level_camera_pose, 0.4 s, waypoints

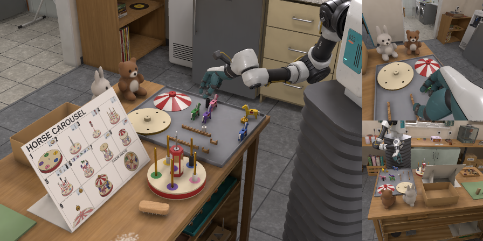R 82 868 1556, -48 86 -17, -32 1 95, 15, tips 15 26 124, 15 68 125, 6 43 74, -10 40 66, -21 39 60. Base. Camera 1860, 0 54 84, 100 0 0
R521717639452586483468501595015t500500500i500500500m500500500r500500500l500500500 B500500500

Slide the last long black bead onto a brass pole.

R521717639453587484469501595014i500499500 B475434457
